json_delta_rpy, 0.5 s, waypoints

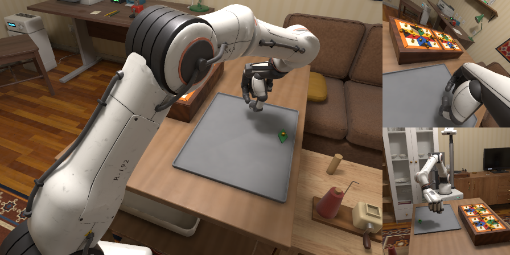R 671 -341 77, -2 -1 -100, 94 34 -2, 5, tips 24 48 154, 25 86 157, 9 62 105, -14 58 94, -30 56 84. Base. Camera -87 -218 578, 77 8 -63, 13 -99 3

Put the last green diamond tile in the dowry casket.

{"arm": {"position": {"x": -57.2, "y": -113.9, "z": -40.8}, "rotation": {"roll": 0.2, "pitch": -1.1, "yaw": -0.7}, "thumb": {"thumb_x": 0.1, "thumb_y": -0.1, "thumb_z": 0.0}, "index": {"index_x": -0.1, "index_y": -0.3, "index_z": -0.2}, "middle": {"middle_x": -0.1, "middle_y": -0.6, "middle_z": -0.3}, "ring": {"ring_x": 0.0, "ring_y": 0.0, "ring_z": 0.2}, "little": {"little_x": 0.4, "little_y": 0.0, "little_z": 0.0}}, "base": {"forward": 0.0, "left": 0.1, "turn_left": 0.0}}
